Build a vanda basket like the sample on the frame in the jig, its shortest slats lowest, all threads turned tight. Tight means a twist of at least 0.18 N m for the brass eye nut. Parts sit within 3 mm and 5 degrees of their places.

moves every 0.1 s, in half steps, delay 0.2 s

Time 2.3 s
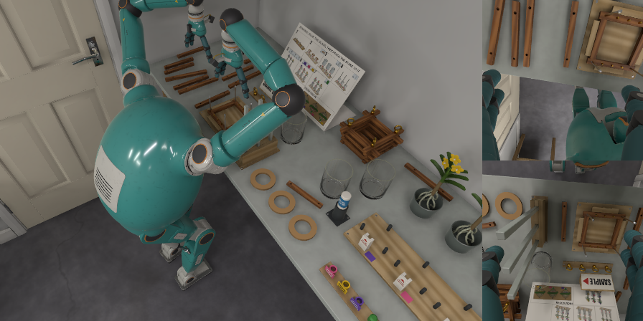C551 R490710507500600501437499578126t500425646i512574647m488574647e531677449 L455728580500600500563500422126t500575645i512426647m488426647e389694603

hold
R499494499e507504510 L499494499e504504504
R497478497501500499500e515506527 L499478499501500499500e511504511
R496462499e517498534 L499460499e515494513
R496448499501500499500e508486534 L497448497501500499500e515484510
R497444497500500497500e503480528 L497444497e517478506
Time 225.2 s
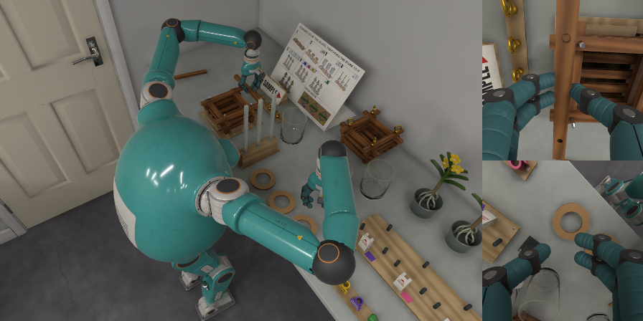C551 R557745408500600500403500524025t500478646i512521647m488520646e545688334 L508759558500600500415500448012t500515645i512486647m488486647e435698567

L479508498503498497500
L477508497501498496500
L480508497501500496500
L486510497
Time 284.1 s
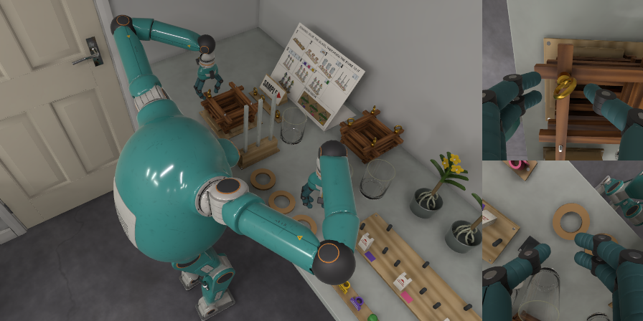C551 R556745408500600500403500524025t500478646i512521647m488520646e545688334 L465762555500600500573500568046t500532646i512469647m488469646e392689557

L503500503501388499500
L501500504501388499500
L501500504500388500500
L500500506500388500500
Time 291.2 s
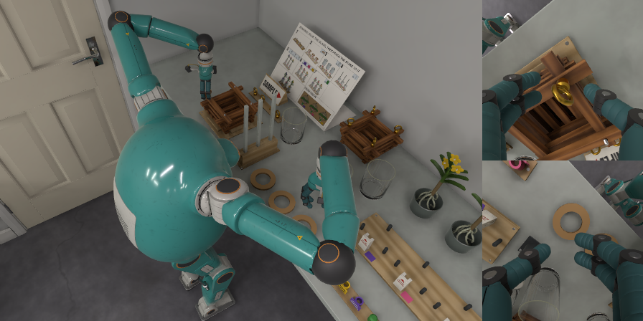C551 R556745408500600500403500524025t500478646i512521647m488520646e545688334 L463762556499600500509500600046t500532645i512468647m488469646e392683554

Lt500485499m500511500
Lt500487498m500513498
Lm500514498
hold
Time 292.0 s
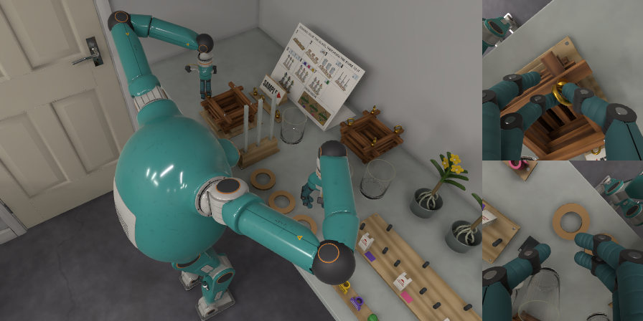C551 R556745408500600500403500524025t500478646i512521647m488520646e545688334 L463762556499600500509500600008t500507645i512468647m488494646e392683554

Lt500498499
Lt500500498
L501500499500504500500t500502498
L500500500500524500500t500504498
L501498501500548500500t500504500
L501498504500578500500t500504501
L503500506500602500500t500501502
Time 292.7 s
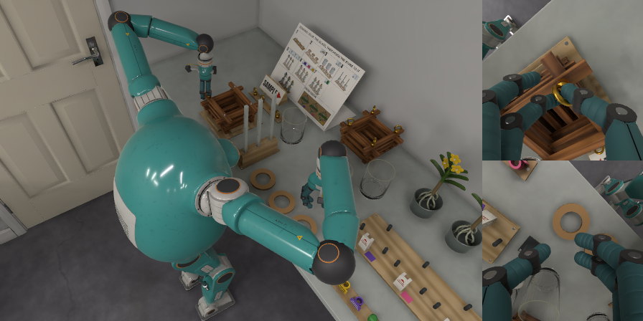C551 R556745408500600500403500524025t500478646i512521647m488520646e545688334 L463762556499600500521500598010t500508643i512468647m488494645e392683554

L504500504500612500500t500497502
L504500504500614500500t500493501
L506500503499614501500t500492501m500501501
L504502501499610501500t500493500m500503500
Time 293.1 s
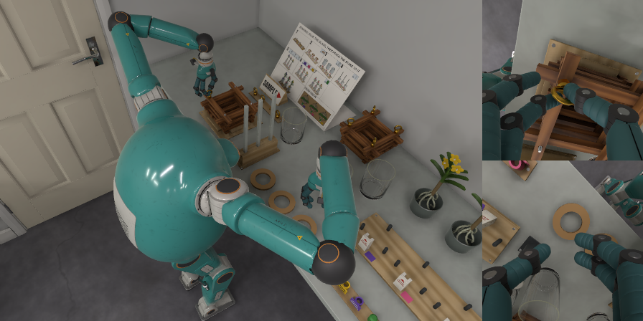C551 R556745408500600500403500524025t500478646i512521647m488520646e545688334 L464762557500600501582500557011t500509645i512468647m488493646e392684554

L503502500500590500500t500495499m500505499
L500504500500566500500t500498497m500508497
L497504500501536501500
L497504500501514501500
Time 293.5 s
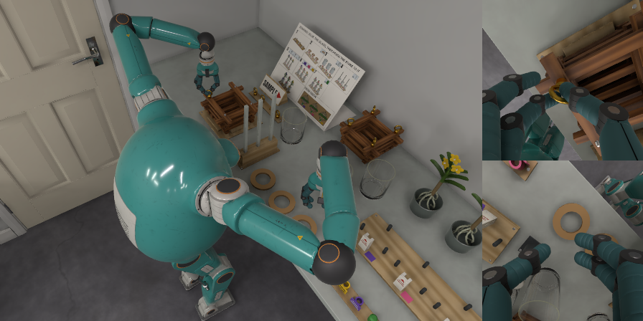C551 R557745408500600500403500524025t500478646i512521647m488520646e545688334 L465761557500600500599500489008t500505647i512468647m488492647e392687556

hold
Lt500501499m500501499
L500502500500504500500m500501498
L501502499500518500500t500501498
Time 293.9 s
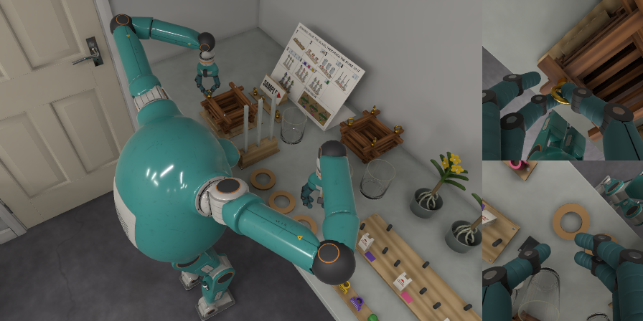C551 R556745408500600500403500524025t500478646i512521647m488520646e545688334 L465762558500600500598500478009t500507645i512468647m488494646e392687556

L501500499501536499500m500501498
L503500497501560499500
L506498497501574499500t500501501m500502499
L504498496500566500500
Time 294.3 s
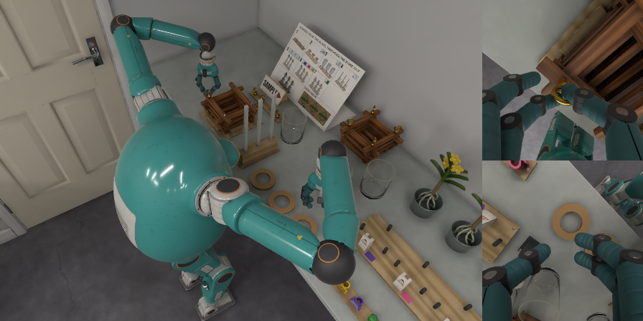C551 R556745408500600500403500524025t500478646i512521647m488520646e545688334 L465762558500600500592500461010t500508643i512468647m488494645e392688556

L503498497500550500500
L501500499501530499500
hold
Lt500500502m500501501
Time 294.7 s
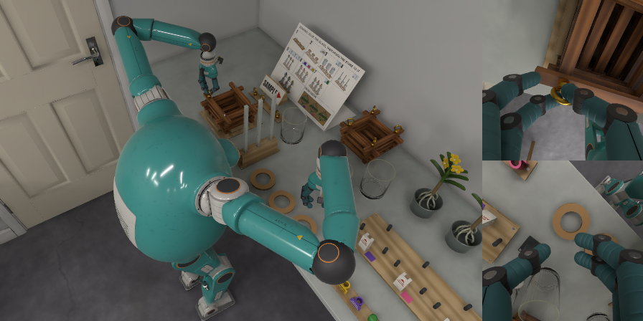C551 R557745408500600500403500524025t500478646i512521647m488520646e545688334 L466762557499600500568500427009t500507644i512468647m488493645e393690557

Lm500502501
L500500497500504500500t500499503m500503502
L500502497500518500500t500500502m500503501
L501502499500536500500t500500501m500504500
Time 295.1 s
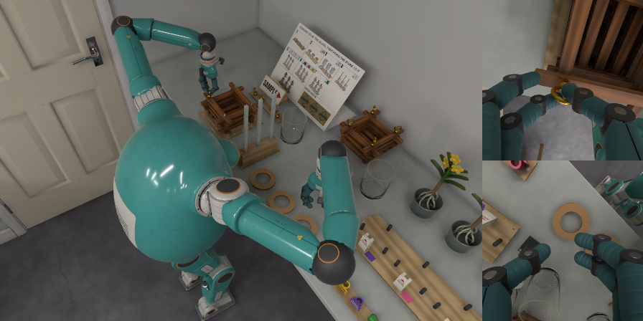C551 R557745408500600500403500524025t500478646i512521647m488520646e545688334 L466762557500600500566500425009t500507645i512468647m488493646e392690557

L501504499500558500500t500501498m500504497
L501504496500572500500
L501504496500566500500
L501502496500550497500
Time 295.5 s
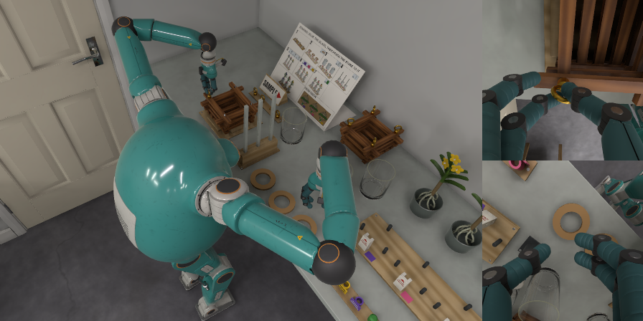C551 R557745408500600500403500524025t500478646i512521647m488520646e545688334 L466762557499600500540501409009t500508646i512468647m488494647e393691558

L500502497500530497500t500499500m500500499
hold
hold
Lt500500501m500501498
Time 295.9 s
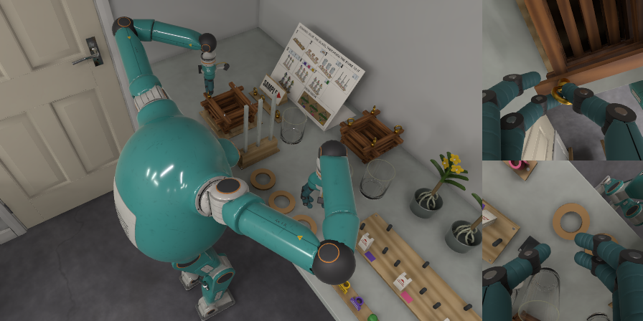C551 R556745408500600500403500524025t500478646i512521647m488520646e545688334 L466762557499600500513501401009t500507644i512468647m488493646e393691558

L500500500500506500500m500502498
L500500500500516500500t500502502m500503498
L500500500500528497500
L499502499500534497500
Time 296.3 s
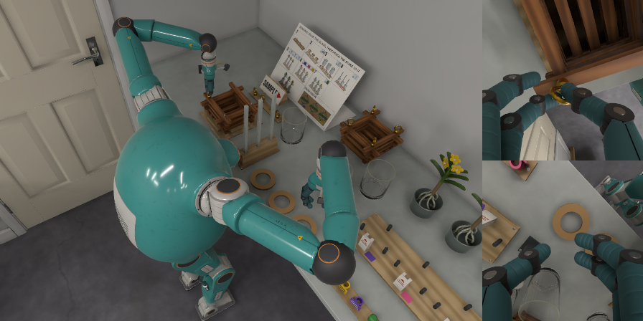C551 R557745408500600500403500524025t500478646i512521647m488520646e545688334 L466762556499600500511500401009t500506644i512468647m488492646e393692558

L500502497501534499500
L500502500500524500500
L500502500500508500500
L499502501501480499500
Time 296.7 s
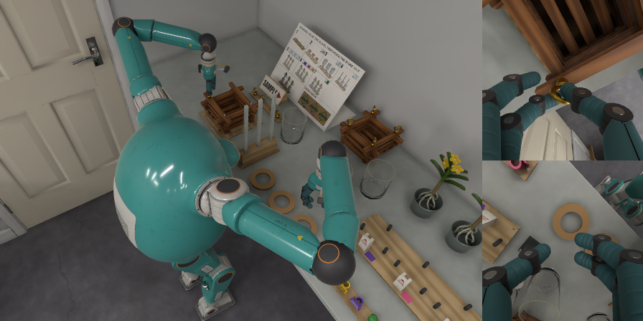C551 R557745408500600500403500524025t500478646i512521647m488520646e545688334 L466762556499600500491500400009t500506645i512468647m488492646e393692558

L500502503500460497500
L499502501499470499500t500502500m500503500
L499500501500488500500t500501498m500503501
Lt500501497
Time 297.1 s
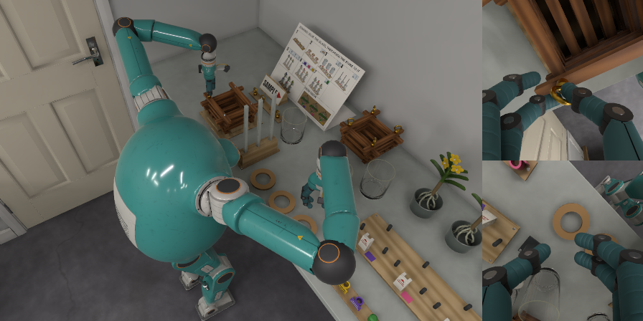C551 R557745408500600500403500524025t500478646i512521647m488520646e545688334 L466762556500600500509500400009t500507646i512468647m488493645e393691558

Lt500501497m500501501
Lt500511499m500490502
Lt500513500m500492499
Lt500514500m500492499
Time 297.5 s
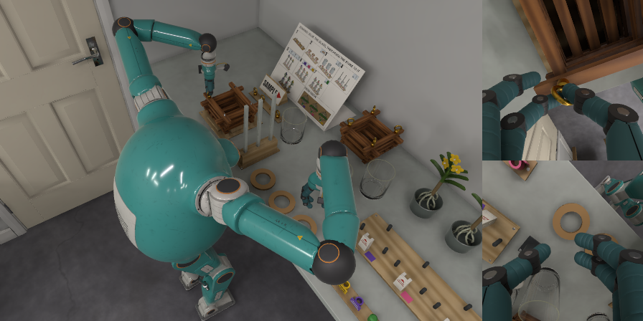C551 R556745408500600500403500524025t500478646i512521647m488520646e545688334 L466762557500600500511500401010t500509643i512468647m488495646e393691558

Lt500517501m500490500
Lt500514502m500488501
Lt500508502m500487501
Lm500488500
